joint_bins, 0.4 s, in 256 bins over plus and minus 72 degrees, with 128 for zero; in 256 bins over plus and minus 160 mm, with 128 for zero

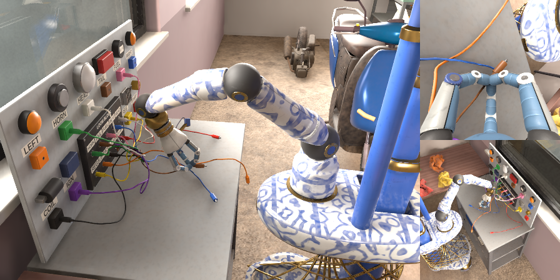R joints -30 46 -45 88 21 89 -142, 452 -1 52, -51 -5 -86, -48 85 23, 0, tips 0 -7 133, 6 3 132, -5 6 133. Torso joints 421. Base. Camera 264 972 742, 11 -85 -51, -99 -13 1

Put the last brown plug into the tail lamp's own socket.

133 133 123 121 153 138 173 0 128 130 127 125 127 125 130 127 126 128 128 128 128
